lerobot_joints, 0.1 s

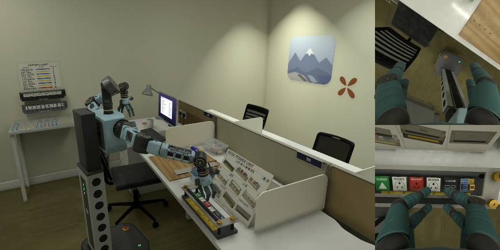R joints 72 105 -91 67 108 -64 57, 283 -729 888, 20 -5 -98, -16 -99 1, 22, tips 19 -19 131, 19 19 131, -19 19 131, -19 -19 131. L joints 151 84 -114 126 -62 115 -23, 309 325 1125, 0 0 -100, 34 -94 0, 112, tips 19 66 131, 19 -66 131, -19 -66 131, -19 66 131. Torso joints 676. Base. Camera -572 -1738 1672, 56 78 -28, 81 -59 -2
{"right_j1.pos": 72.0, "right_j2.pos": 104.9, "right_j3.pos": -91.1, "right_j4.pos": 66.6, "right_j5.pos": 108.0, "right_j6.pos": -64.4, "right_j7.pos": 57.1, "right_grip.pos": 20, "right_thumb_x.pos": 18.6, "right_thumb_y.pos": -19.2, "right_thumb_z.pos": 130.7, "right_index_x.pos": 18.6, "right_index_y.pos": 19.0, "right_index_z.pos": 130.7, "right_middle_x.pos": -18.6, "right_middle_y.pos": 19.1, "right_middle_z.pos": 131.4, "right_ring_x.pos": -18.6, "right_ring_y.pos": -18.7, "right_ring_z.pos": 130.6, "left_j1.pos": 151.0, "left_j2.pos": 84.2, "left_j3.pos": -114.5, "left_j4.pos": 126.5, "left_j5.pos": -62.5, "left_j6.pos": 115.0, "left_j7.pos": -22.8, "left_grip.pos": 100, "left_thumb_x.pos": 18.6, "left_thumb_y.pos": 66.1, "left_thumb_z.pos": 131.0, "left_index_x.pos": 18.6, "left_index_y.pos": -66.1, "left_index_z.pos": 131.0, "left_middle_x.pos": -18.6, "left_middle_y.pos": -66.1, "left_middle_z.pos": 131.0, "left_ring_x.pos": -18.6, "left_ring_y.pos": 66.1, "left_ring_z.pos": 131.0, "t1.pos": 676.3, "forward.pos": 0.0, "left.pos": 0.0, "turn_left.pos": 0.0}

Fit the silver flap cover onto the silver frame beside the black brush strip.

{"right_j1.pos": 72.1, "right_j2.pos": 103.3, "right_j3.pos": -92.2, "right_j4.pos": 63.6, "right_j5.pos": 109.5, "right_j6.pos": -64.3, "right_j7.pos": 55.2, "right_grip.pos": 20, "right_thumb_x.pos": 18.6, "right_thumb_y.pos": -19.2, "right_thumb_z.pos": 130.7, "right_index_x.pos": 18.6, "right_index_y.pos": 19.1, "right_index_z.pos": 130.7, "right_middle_x.pos": -18.6, "right_middle_y.pos": 19.8, "right_middle_z.pos": 131.1, "right_ring_x.pos": -18.6, "right_ring_y.pos": -18.3, "right_ring_z.pos": 130.5, "left_j1.pos": 151.0, "left_j2.pos": 82.5, "left_j3.pos": -114.4, "left_j4.pos": 126.7, "left_j5.pos": -61.5, "left_j6.pos": 114.2, "left_j7.pos": -21.5, "left_grip.pos": 100, "left_thumb_x.pos": 18.6, "left_thumb_y.pos": 66.1, "left_thumb_z.pos": 131.0, "left_index_x.pos": 18.6, "left_index_y.pos": -66.1, "left_index_z.pos": 131.0, "left_middle_x.pos": -18.6, "left_middle_y.pos": -66.1, "left_middle_z.pos": 131.0, "left_ring_x.pos": -18.6, "left_ring_y.pos": 66.1, "left_ring_z.pos": 131.0, "t1.pos": 676.3, "forward.pos": -0.1, "left.pos": 29.2, "turn_left.pos": 0.1}
